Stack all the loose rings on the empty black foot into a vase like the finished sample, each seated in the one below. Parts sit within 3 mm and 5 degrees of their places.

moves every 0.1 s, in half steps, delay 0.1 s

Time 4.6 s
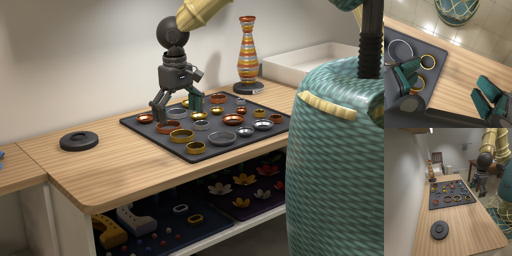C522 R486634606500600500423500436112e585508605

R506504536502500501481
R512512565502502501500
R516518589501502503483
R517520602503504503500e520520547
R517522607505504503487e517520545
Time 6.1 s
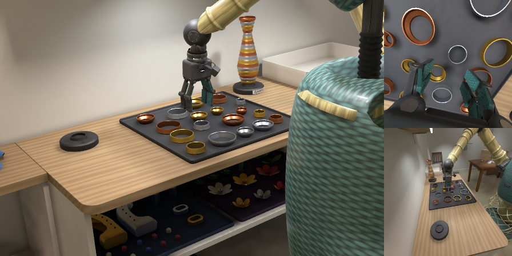C522 R499650680495600506418499443069e596527638

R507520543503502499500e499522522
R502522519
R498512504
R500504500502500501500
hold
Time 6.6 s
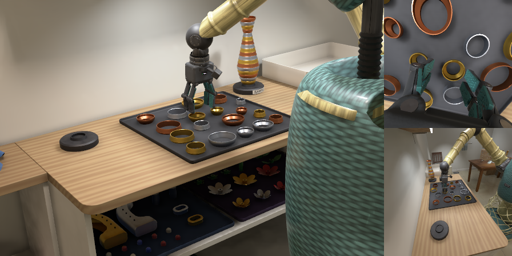C522 R500654687495600507417500444069e596531641

hold
hold
R493500492500488500500
R490498489500476500500
R489500490500470500500
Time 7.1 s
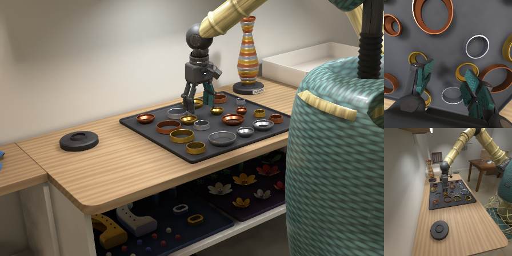C522 R499654686495600507421500439069e596531642

R489500490500466500500
R489500490500464500500
R491498491500464500500
R491498491500466500500e517520521
R491500491500466500500
